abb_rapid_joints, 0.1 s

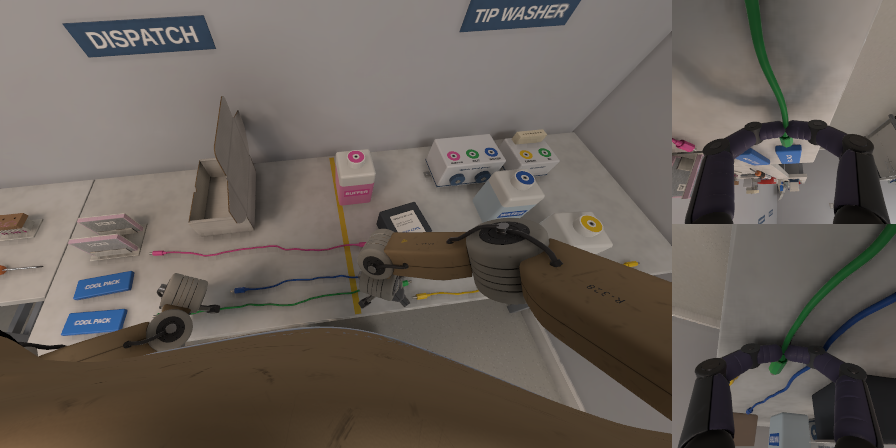R joints 51 -8 -115 57 -69 -44 128, 305 -139 801, 25 -32 -91, 80 60 0, 1, tips 0 -10 130, 0 8 131. L joints -7 37 -55 96 58 -92 8, 165 443 821, -8 54 -84, -99 -14 0, 0, tips 0 10 130, 0 -7 131. Torso joints 673. Base. Head 6 60. Camera 79 9 1526, 49 5 -87, 10 -100 0
T_ROB_R: MoveAbsJ [50.7,-8.3,-114.8,57.1,-69.4,-43.6,128.3], vmax, fine, tool0;
T_ROB_R: g_MoveTo 1.4;
T_ROB_R: Set_thumb [0.0,-9.7,130.3];
T_ROB_R: Set_index [0.0,8.2,131.2];
T_ROB_L: MoveAbsJ [-6.5,37.4,-54.8,95.6,57.5,-91.9,7.6], vmax, fine, tool0;
T_ROB_L: g_MoveTo 0.0;
T_ROB_L: Set_thumb [0.0,9.8,129.7];
T_ROB_L: Set_index [0.0,-6.6,130.6];
Set_torso [673.2];
Set_base [0.0,0.0,0.0];
Set_head [5.7,60.1];

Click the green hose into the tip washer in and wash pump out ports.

T_ROB_R: MoveAbsJ [50.5,-8.4,-115.1,56.6,-69.0,-43.5,128.0], vmax, fine, tool0;
T_ROB_R: g_MoveTo 0.0;
T_ROB_R: Set_thumb [0.0,0.3,123.3];
T_ROB_R: Set_index [0.0,-8.8,119.2];
T_ROB_L: MoveAbsJ [-6.5,37.4,-54.8,95.7,57.5,-92.0,7.7], vmax, fine, tool0;
T_ROB_L: Set_thumb [0.0,4.9,126.8];
T_ROB_L: Set_index [0.0,1.9,125.6];
Set_base [0.2,0.2,0.0];
Set_head [5.7,60.0];
